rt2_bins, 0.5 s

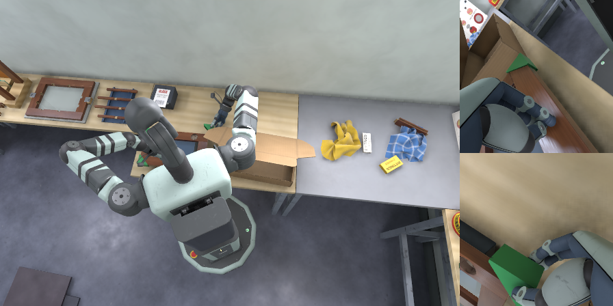R 415 -197 57, -56 83 2, 1 3 -100, 22, tips 13 20 104, 20 55 106, 5 55 105, -9 36 47. L 318 68 70, 0 -1 -100, 50 86 -1, 0, tips 12 -41 98, 21 -38 104, 3 -38 104, -8 -35 51. Base. Camera -293 -58 1397, 37 -12 -92, -40 -92 -4

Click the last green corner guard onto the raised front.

0 125 130 122 124 125 130 233 128 128 128 128 127 127 128 127 127 128 128 128 128 128 128 128 128 128 255 128 128 128 128 128 128 127 127 128 128 128 128 128 128 128
